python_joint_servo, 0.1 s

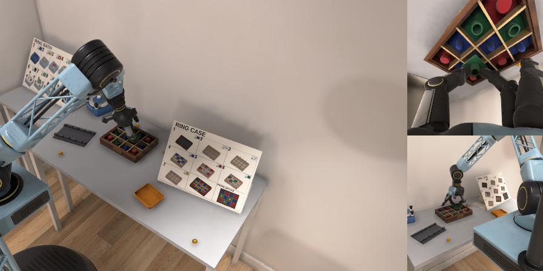R joints 37 46 50 118 -81 42 20, 699 -28 887, 25 -16 -95, 68 73 6, 17, tips 0 -21 175, 30 105 172, 0 19 177, -30 95 176. Torso joints 509. Camera -209 -905 1987, 67 35 -65, 54 -83 11
arm.servo_j([0.652, 0.806, 0.866, 2.060, -1.406, 0.739, 0.354])
arm.gripper.move(0.017)
arm.move_thumb(0.000, -0.021, 0.175)
arm.move_index(0.030, 0.105, 0.172)
arm.move_middle(0.000, 0.019, 0.177)
arm.move_ring(-0.030, 0.095, 0.176)
torso.move(0.509)

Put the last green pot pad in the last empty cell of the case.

arm.servo_j([0.637, 0.823, 0.850, 2.061, -1.419, 0.736, 0.362])
arm.gripper.move(0.002)
arm.move_thumb(0.000, -0.014, 0.173)
arm.move_index(0.030, 0.104, 0.172)
arm.move_middle(0.000, 0.007, 0.173)
